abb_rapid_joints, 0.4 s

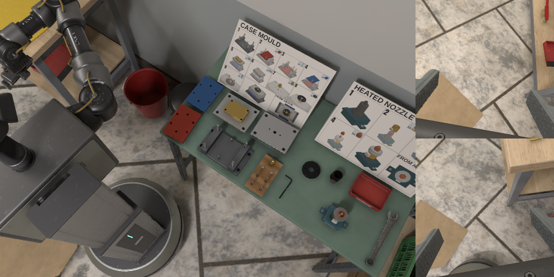R joints 100 31 -95 125 -82 -22 -7, 538 -175 186, 49 8 -87, 17 -99 0, 110. L joints 97 38 -95 126 -84 -34 -5, 564 234 186, 63 -1 -78, -2 -100 0, 110. Torso joints 733. Base. Camera -523 -111 1347, 25 -27 -93, -77 -64 -2
T_ROB_R: MoveAbsJ [100.5,31.4,-95.0,124.6,-81.7,-22.3,-7.1], vmax, fine, tool0;
T_ROB_R: g_MoveTo 110.0;
T_ROB_L: MoveAbsJ [97.4,38.1,-94.7,125.6,-83.7,-34.3,-4.8], vmax, fine, tool0;
T_ROB_L: g_MoveTo 110.0;
Set_torso [733.5];
Set_base [0.0,0.0,0.0];

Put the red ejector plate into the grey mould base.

T_ROB_R: MoveAbsJ [100.9,31.4,-95.0,125.9,-82.2,-22.3,-5.7], vmax, fine, tool0;
T_ROB_L: MoveAbsJ [97.9,37.9,-94.8,126.7,-84.6,-34.1,-3.2], vmax, fine, tool0;
Set_base [-19.7,-0.1,0.2];
